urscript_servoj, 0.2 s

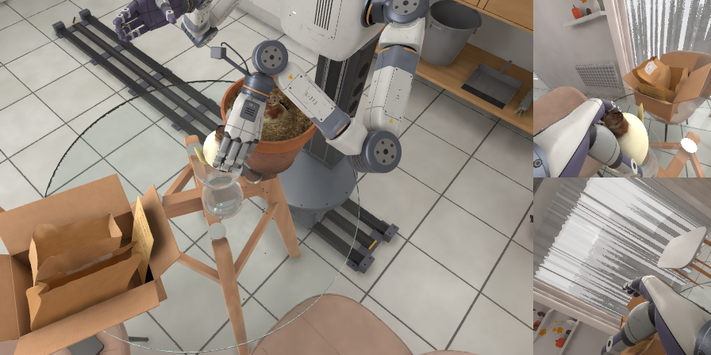R joints 24 31 -14 142 3 -62 131, 530 -162 430, 68 71 17, 73 -68 -6, 96, tips 15 -12 123, 21 106 124, 4 106 125, -13 107 122, -28 104 102. L joints 56 25 -48 118 19 -111 95, 572 99 252, 30 -29 -91, -79 -61 -7, 89, tips 15 10 124, 21 -93 125, 4 -95 125, -13 -92 121, -27 -87 110. Torso joints 653. Camera 920 524 930, -43 -36 -83, -67 75 2
servoj([0.4106, 0.5369, -0.2452, 2.4803, 0.0585, -1.0878, 2.2856]) # right
rq_move(0) # right
set_thumb([0.015, -0.012, 0.123]) # right
set_index([0.021, 0.106, 0.124]) # right
set_middle([0.004, 0.106, 0.125]) # right
set_ring([-0.013, 0.107, 0.122]) # right
set_little([-0.028, 0.104, 0.102]) # right
servoj([0.9695, 0.4312, -0.8301, 2.0633, 0.3357, -1.9352, 1.6515]) # left
rq_move(19) # left
set_thumb([0.015, 0.010, 0.124]) # left
set_index([0.021, -0.093, 0.125]) # left
set_middle([0.004, -0.095, 0.125]) # left
set_ring([-0.013, -0.092, 0.121]) # left
set_little([-0.027, -0.087, 0.110]) # left
set_torso([0.653])

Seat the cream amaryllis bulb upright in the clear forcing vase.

servoj([0.4094, 0.5375, -0.2443, 2.4812, 0.0588, -1.0875, 2.2858]) # right
servoj([0.9626, 0.4247, -0.8393, 2.0557, 0.3187, -1.9195, 1.6584]) # left
rq_move(58) # left
set_thumb([0.014, -0.023, 0.127]) # left
set_index([0.020, -0.073, 0.125]) # left
set_middle([0.004, -0.081, 0.124]) # left
set_ring([-0.012, -0.086, 0.121]) # left
set_little([-0.028, -0.089, 0.109]) # left
